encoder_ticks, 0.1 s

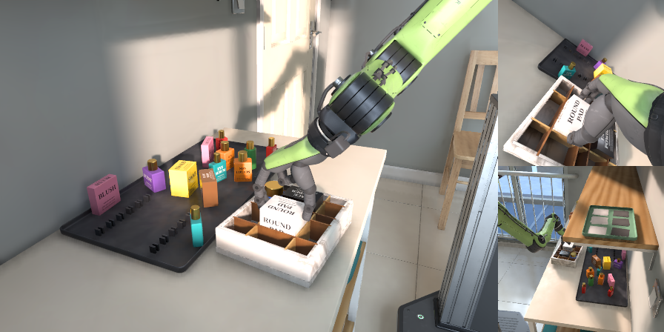R joints 7 38 87 -100 93, 407 -514 864, -3 -1 -100, -17 -99 2, 65, tips 15 6 124, 24 86 125, 6 86 125, -10 43 56. Torso joints 776. Base. Camera 935 -365 1189, -84 -34 -41, -37 93 -1
2126,2482,3041,913,3101,65,15,6,124,24,86,125,6,86,125,-10,43,56,776,0,0,2048

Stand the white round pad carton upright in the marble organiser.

2127,2485,3046,908,3100,70,15,4,124,24,88,125,6,88,125,-10,43,56,776,0,0,2048
